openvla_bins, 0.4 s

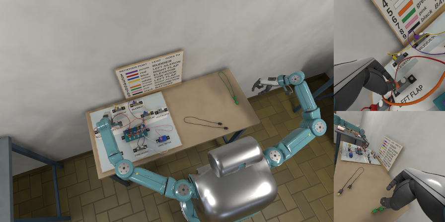R 547 -119 1281, -26 53 80, -85 -52 7, 15, tips 15 26 124, 15 68 126, 7 44 74. L -367 72 1394, 2 43 90, 33 85 -41, 0, tips 16 -39 123, 16 -54 125, 7 -44 68. Base. Camera 1356, -2 -43 -90

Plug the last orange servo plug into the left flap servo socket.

128 128 128 128 128 128 40 128 128 128 128 128 128 128 128 128 128 125 123 130 127 128 1 128 131 129 127 124 129 128 128 128 128 128 128
